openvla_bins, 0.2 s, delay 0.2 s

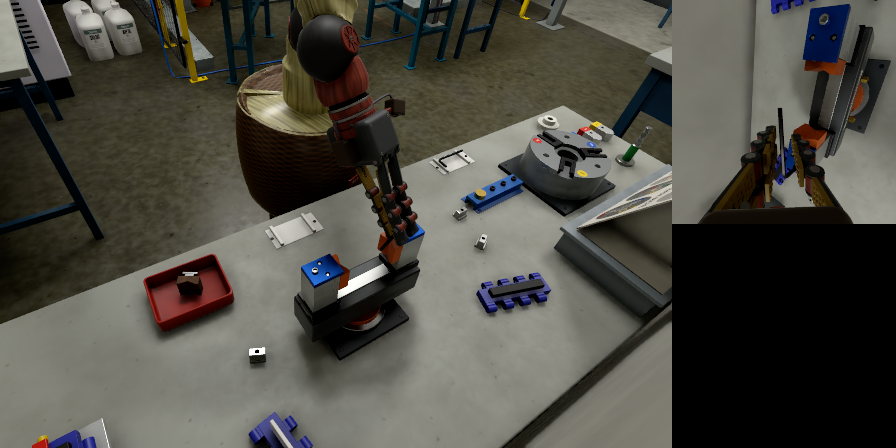R 95 5 641, 38 85 35, -61 -6 79, 20. Camera 692, 7 -68 -73

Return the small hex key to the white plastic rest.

127 127 128 115 145 111 39
